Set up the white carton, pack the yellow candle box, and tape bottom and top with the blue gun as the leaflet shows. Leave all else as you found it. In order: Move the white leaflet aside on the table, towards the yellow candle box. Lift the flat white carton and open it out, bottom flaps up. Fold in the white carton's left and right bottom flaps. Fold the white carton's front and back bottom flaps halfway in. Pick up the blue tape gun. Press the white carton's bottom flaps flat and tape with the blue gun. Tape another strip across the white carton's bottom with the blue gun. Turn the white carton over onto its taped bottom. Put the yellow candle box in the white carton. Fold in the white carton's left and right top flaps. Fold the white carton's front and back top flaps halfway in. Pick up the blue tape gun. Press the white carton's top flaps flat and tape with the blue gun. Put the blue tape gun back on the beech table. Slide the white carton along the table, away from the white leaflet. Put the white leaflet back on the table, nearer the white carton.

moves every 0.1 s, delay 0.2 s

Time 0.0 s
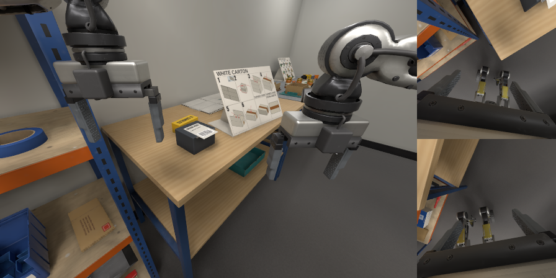C530 R545555306500600500600500502110e609512276 L461536309500600500600500502110e401494271

hold
R500498500 L500498500
R500491500e500491500 L500491500e500491500
R500483500e500482500 L500483500e500482500
R500477500e500477500 L500477500e500477500
R500473500e499477500 L500473500e501477500
R500474500e499478500 L500474500e501478500
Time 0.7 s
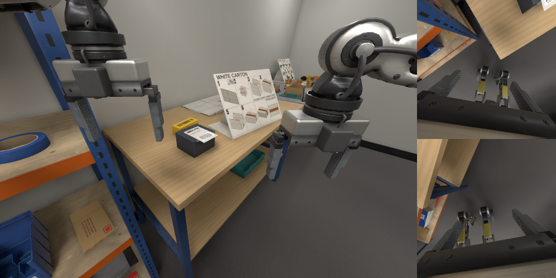C530 R545555306500600500600500502110e609513276 L461536309500600500600500502110e401495271

R500478500e500479500 L500478500e500479500
R500480500e500479500 L500480500e500479500
R500481500e500479500 L500480500e500479500
R500483500e501480500 L500483500e499480500
R500488500e501484500 L500489500e499484501
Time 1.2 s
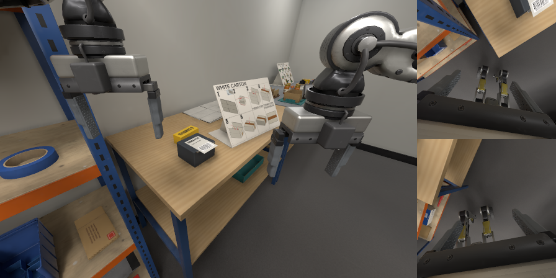C530 R545554306500600500600500502110e609512275 L461534309500600500600500502110e402494271

hold
hold
hold
hold
hold
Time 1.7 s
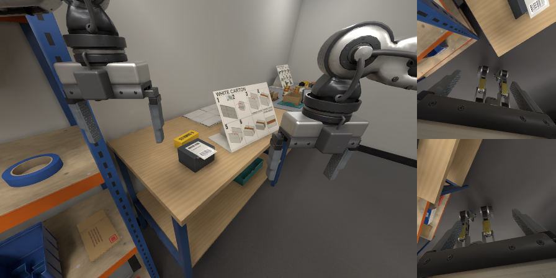C530 R545556306500600500600500502110e609512275 L461536309500600500600500502110e401494271

B499500498
B498500492
B494500482
B491500470
R501500499 L501499499 B487500460
B484501450
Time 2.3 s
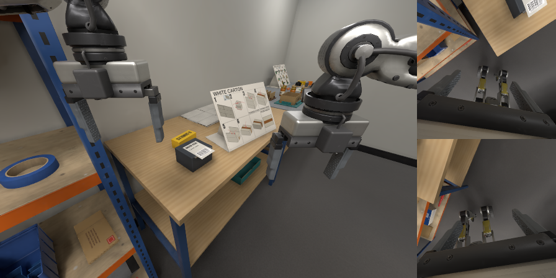C530 R545555306500600500600500502110e610512275 L461536309500600500600500502110e401494271

R501500499 L501500500 B482501442
B480501435
B478501430
B476502425
B476502422
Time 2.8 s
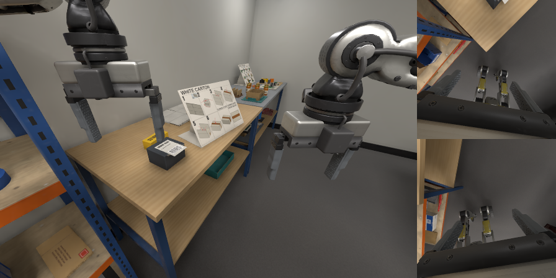C530 R546555306500600500600500502110e611512271 L462536309500600500600500502110e403494273

L500499500 B475502421
B476502421
B476502423
B477502427
B479501432
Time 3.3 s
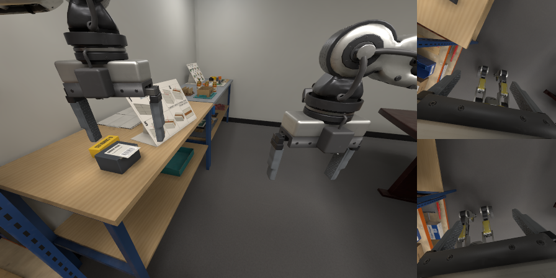C530 R546555306500600500600500502110e610512275 L462536309500600500600500502110e401494271

B481501439
B483501447
L499501500 B486501455
B490500465
B493500476
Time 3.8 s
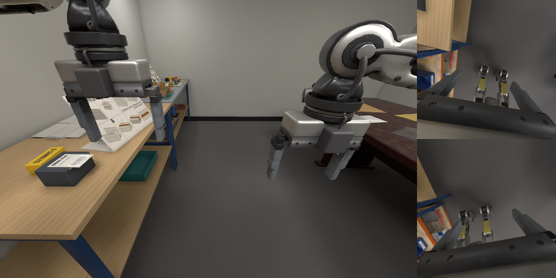C530 R546555306500600500600500502110e610512275 L462536309500600500600500502110e401494271

R499500501 B496500487
L498500500
R499500501 B503500500
L500500500 B506500500
B510500500
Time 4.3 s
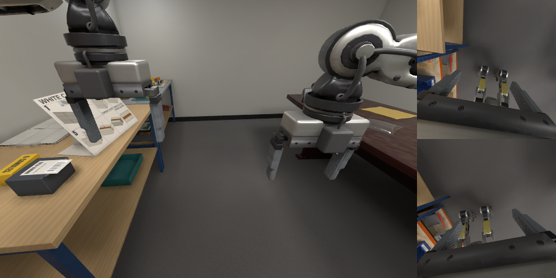C530 R545555306500600500600500502110e610512276 L461536309500600500600500502110e401494271

B513500500
B517500500
B520500499
B524500499
B527500500
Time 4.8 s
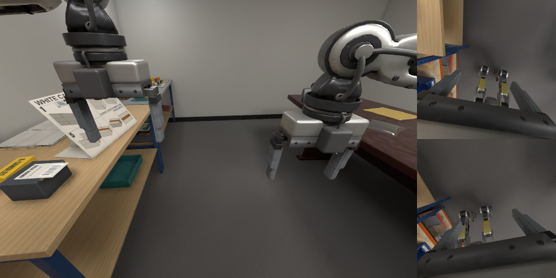C530 R545555306500600500600500502110e609512277 L461536309500600500600500502110e401494273

B530500500
B533500500
B536500500
B539500500
B542500499
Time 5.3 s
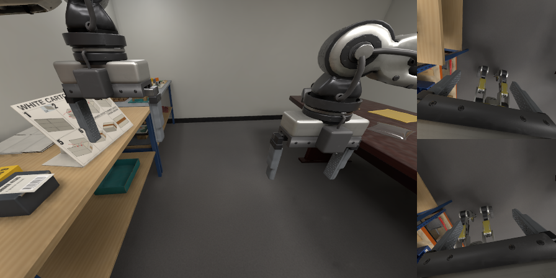C530 R545555306500600500600500502110e609512276 L461536309500600500600500502110e401494271

B545500499
B548500499
B551500500
B553500500
B555500500
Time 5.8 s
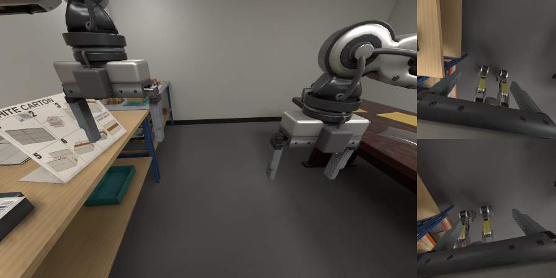C530 R545555306500600500600500502110e609512276 L461536309500600500600500502110e401494271

B558500499
B560500499
B562500499
B564500500
B566500500
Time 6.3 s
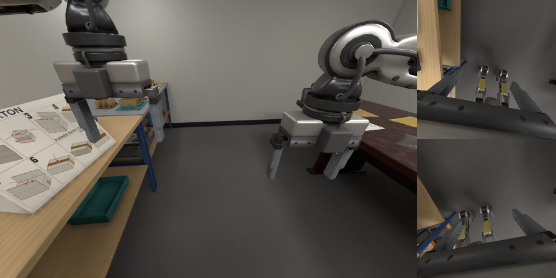C530 R545555306500600500600500502110e609512279 L461536309500600500600500502110e401494275

B568500499
B570500499
B571500499
B572500500
B573500500
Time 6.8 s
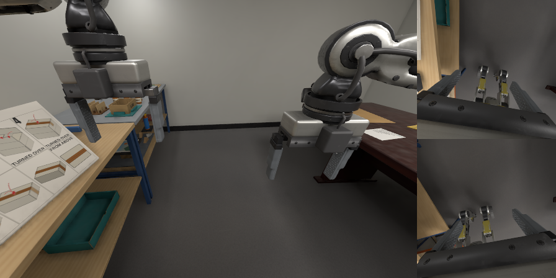C530 R545555306500600500600500502110e609512279 L461536309500600500600500502110e401494275

B574500499
B575500499
B575500499
B576500499
B576500499
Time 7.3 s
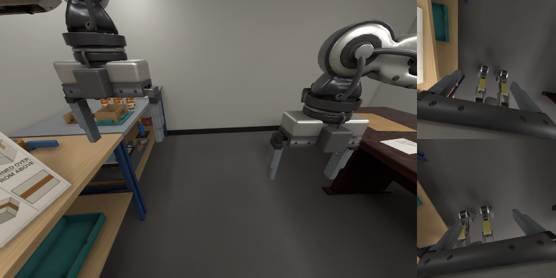C530 R545555306500600500600500502110e609512276 L461536309500600500600500502110e401494271

B577500500
B577500500
B577499499
B576499499
B575500499
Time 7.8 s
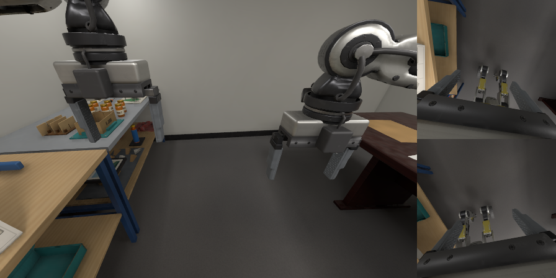C530 R545555306500600500600500502110e610512280 L461536309500600500600500502110e401494275

B575500499
B574500499
B573500500
B572500500
B572500499
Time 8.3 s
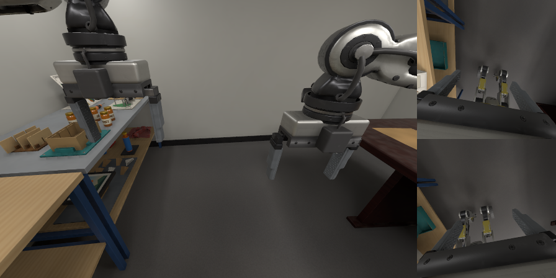C530 R545555306500600500600500502110e610512275 L461536309500600500600500502110e401494271

B570500499
B568500499
B566500500
B565500500
B563500499
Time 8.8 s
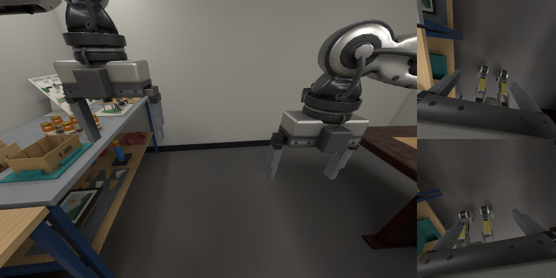C530 R545555306500600500600500502110e609512275 L461536309500600500600500502110e401494271

B561500499
B558500499
B556500500
B554500500
B552500500
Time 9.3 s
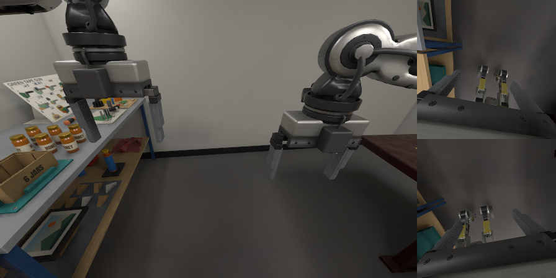C530 R545555306500600500600500502110e609512275 L461536309500600500600500502110e401494271

B549500499
B546500499
B543500500
B540500500
B537500500
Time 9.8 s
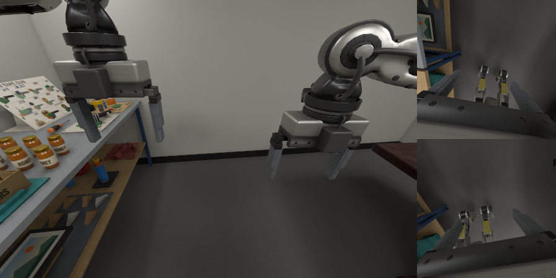C530 R545555306500600500600500502110e609512275 L461536309500600500600500502110e401494271

B534500499
B531500499
B527500500
B524500500
B521500500
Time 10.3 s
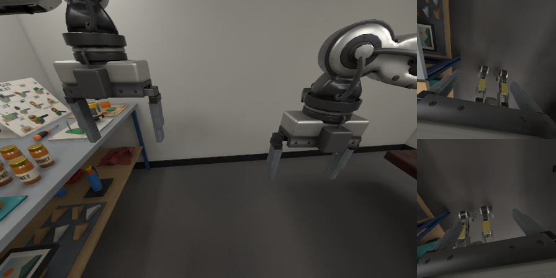C530 R545555306500600500600500502110e609512275 L461536309500600500600500502110e401494271

B518500500
B514500500
B511500500
B507500500
B504500500
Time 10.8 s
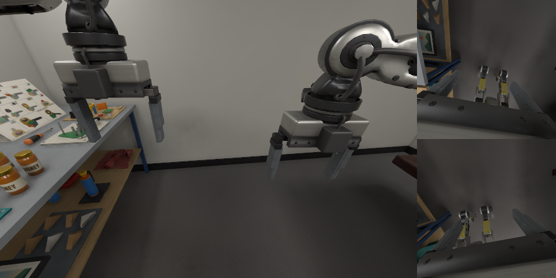C530 R545555306500600500600500502110e609512276 L461536309500600500600500502110e401494272

hold
hold
hold
hold
L503501499499500499500
L507502497498499496500
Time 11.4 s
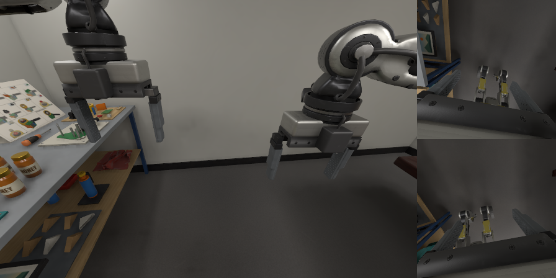C530 R545555306500600500600500502110e609512276 L461536309500600500600500502110e401494271

L512502495497498493500
L516502493496497491500e498502500
L521502491494496488500e498501499
L525501489493495486500e498503500
L529499487491493483500e497505502
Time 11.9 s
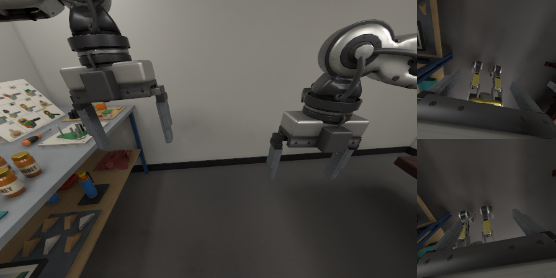C530 R545555306500600500600500502110e609512276 L469537306514599494599486507110e401495272

L533496486488491481500e496506502
L537491485486490479500e497506502
L539486485484488478500e496507502
L539480486481485477500e495508502
L538474489477483476500e495509502
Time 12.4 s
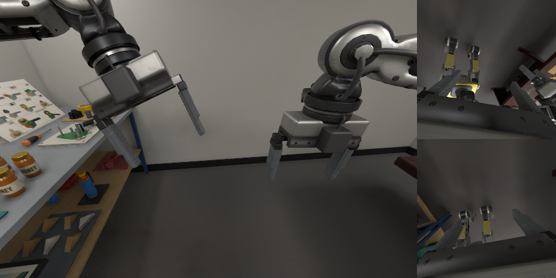C530 R545555306500600500600500502110e609512275 L487533299550584479585457530110e399498273

L537469494474481475500e494510502
L534463501471478475500e494510502
L529459508467477476500e494511502
L523459517464476477500e494511501
L516461528460474478500e494511501
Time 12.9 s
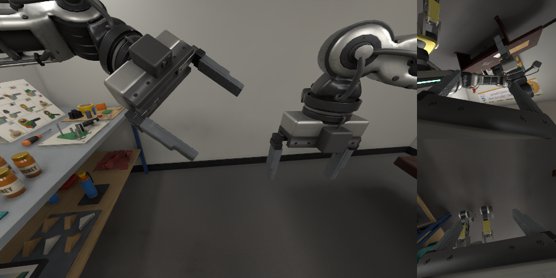C530 R545555306500600500600500502110e609512276 L505518297586544474547452574110e397502273

L508466538457473479500e493512501
L501475546454473481500e493513501
L494486551449473483500e494511500
L490495550444474484500
L487502545441476484500
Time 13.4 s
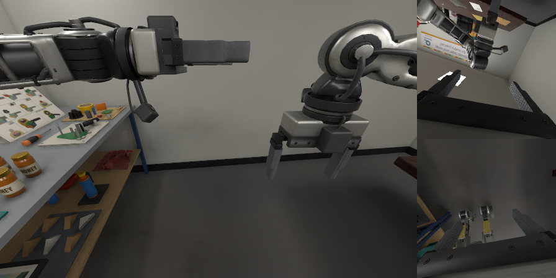C530 R545555306500600500600500502110e609512275 L509500318599495513489529595110e393508274

L483505541442477482500
L477503539445475481500
L470501536448474480500e497495494
L466502529452473479500e497493493
L464508522454472478500e497495493
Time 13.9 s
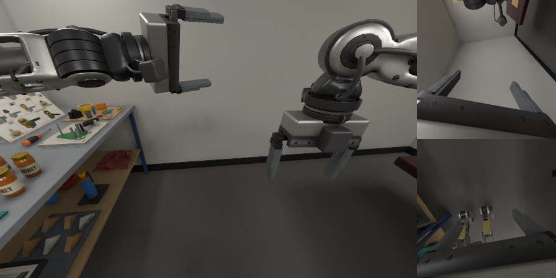C530 R545555306500600500600500502110e609512275 L498501340580502560488599512110e392509272

L464513513455472478500
L464517505457473479500
L466519496459473480500
L467522488461472481500
L469522482464472484500
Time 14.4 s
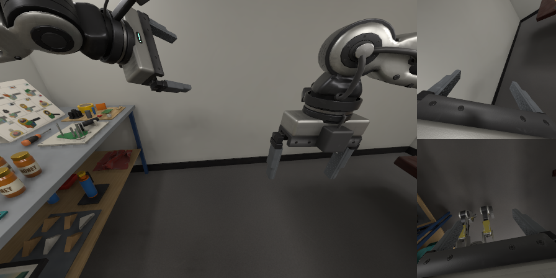C530 R545555306500600500600500502110e609512276 L481507346552531579534577447110e390507269

L471522476466473486500
L473519472469473488500e498497496
L475517468471474491500e499497497
L476515467474476493500e499497496
L477512466477477495500e499497495
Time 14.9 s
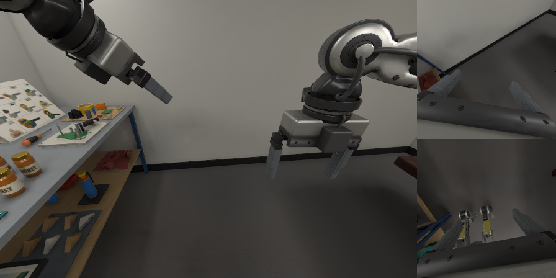C530 R545555306500600500600500502110e609512276 L464520332526571565583518447110e389504265

L479509466479479498500e499497496
L481507468481481499500e500497497
L483505470484482500500e499498497
L484503473486484501500e500498498
L486501476488487502500e500498498
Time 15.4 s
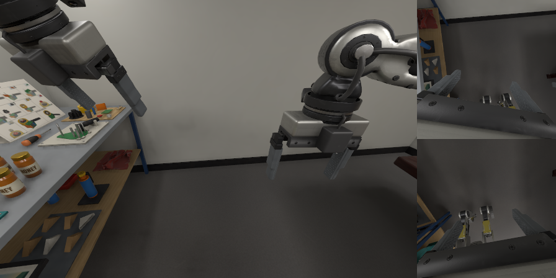C530 R545555306500600500600500502110e609512275 L453524314510590542598499480110e388503263

L488500480491490502500e500498498
L490499483493491502500e499499498
L492499487494493502500
L495500491496496501500
L498500496498498501500
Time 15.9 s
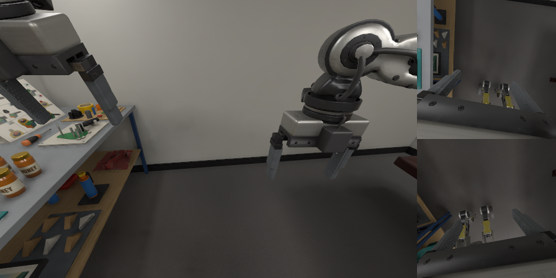C530 R545555306500600500600500502110e609512276 L447524303500596527600500500110e388502262

L499500498
hold
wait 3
R498500499499501502500
R494501497498502504500
R490501495496504507500
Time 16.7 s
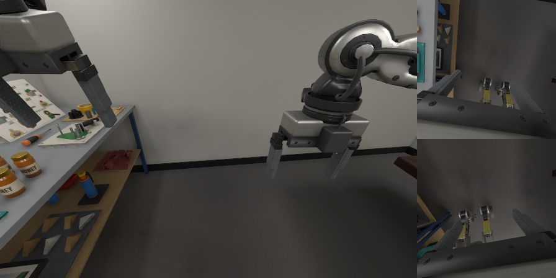C530 R545555306500600500600500502110e609512276 L446524302499597525600501502110e388502261

R486500494494506510500
R482499493492508513500
R478497491490510516500e503505498
R474493490488512518500e505504496
R472489490486514520500
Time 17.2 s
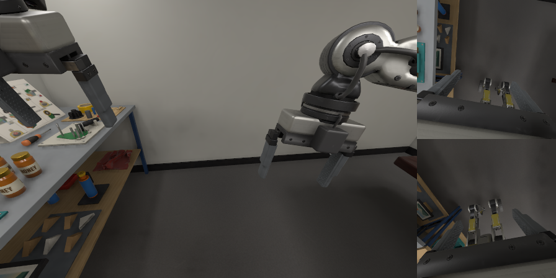C530 R539555304485598491599515492110e611515275 L446524302499597525600501501110e388502261

R470484492484516522500
R469477495481519524500
R469470500477521526500
R472463505474523527500e507510494
R477456513471525528500e508510492
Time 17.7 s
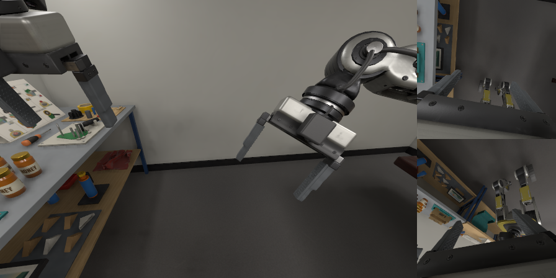C530 R524548299445580476580543458110e613519274 L446524302499597525600501501110e388502261

R484451522468527528500e508510491
R493449532464528529500
R503448542461528530500
R516451552458528531500
R529458561456527532500
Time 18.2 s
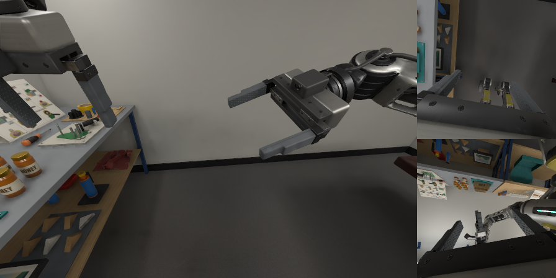C530 R513521310403519486518523404110e618527269 L446524302499597525600501502110e388502261

R542468567454527533500
R554481570452526534500e508509486
R564495568451525535500
R570506563453523535500
R571512555456521535500
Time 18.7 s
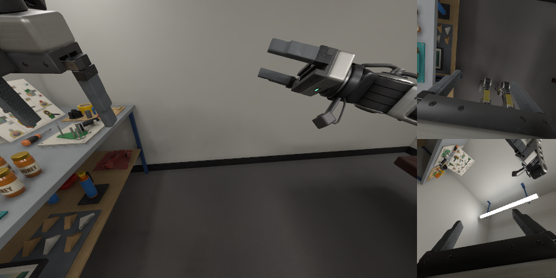C530 R534504345414473542482438424110e622533263 L446524302499597525600501501110e388502261

R569515545460519535500
R565519535463516536500
R561526527464514536500e503503492
R554531519465513535500e503502492
R546534510466511534500e503502492
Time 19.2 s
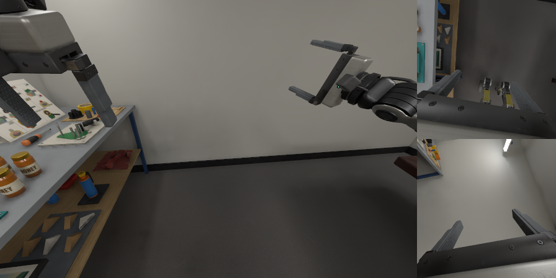C530 R567511369450480584518402487110e624535259 L446524302499597525600501501110e388502261

R539536503467509534500e503502493
R531536497469507533500e502502492
R523534493471506531500e502502493
R515530489473504530500
R508525486476503528500
